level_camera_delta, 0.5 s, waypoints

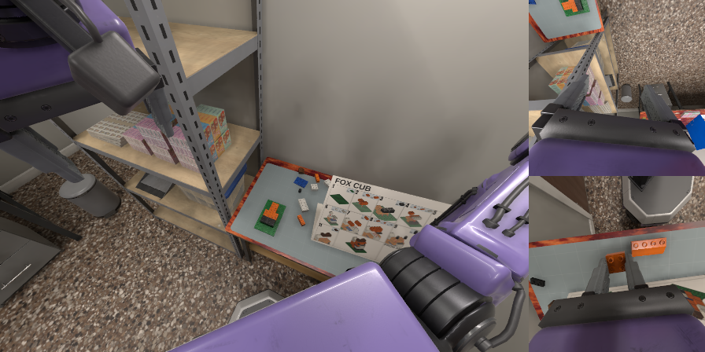R 441 702 101, -9 97 -24, -94 0 33, 30. L -168 136 159, -22 96 19, -69 -1 -73, 94. Base. Camera 756, 0 78 63, 100 0 0

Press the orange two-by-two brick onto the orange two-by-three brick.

R352431580500503500470 L498500500500500500500 B500500500
